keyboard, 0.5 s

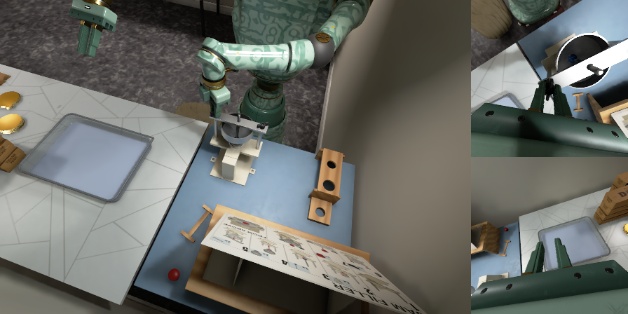R -403 440 612, -29 65 -71, -92 1 38, 22. L -36 601 545, 1 100 0, 52 0 -86, 17. Base. Camera 875, 4 85 52, 100 -5 0

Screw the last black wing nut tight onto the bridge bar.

L> e36 x17
